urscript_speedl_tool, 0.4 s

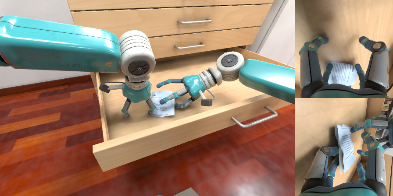R 74 300 350, -81 58 -4, -45 -58 68, 63, tips 0 -15 123, 60 0 126, 0 61 126, -15 0 123. L -33 297 333, -5 93 37, -80 -26 55, 92, tips 0 53 123, 53 0 123, 0 -53 123, -53 0 123. Camera 606, 0 64 77, 100 0 0

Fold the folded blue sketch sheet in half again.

speedl(in_tool([0.000, 0.000, 0.000, 0.00, 0.00, 0.00]), a=5) # right
rq_move(162) # right
set_thumb([0.000, 0.000, 0.000]) # right
set_index([-0.035, 0.000, 0.000]) # right
set_middle([0.000, -0.035, 0.000]) # right
set_ring([0.000, 0.000, 0.000]) # right
speedl(in_tool([0.000, 0.000, 0.000, 0.00, 0.00, 0.00]), a=5) # left
rq_move(68) # left
set_thumb([0.000, 0.000, 0.000]) # left
set_index([0.000, 0.000, 0.000]) # left
set_middle([0.000, 0.000, 0.000]) # left
set_ring([0.000, 0.000, 0.000]) # left
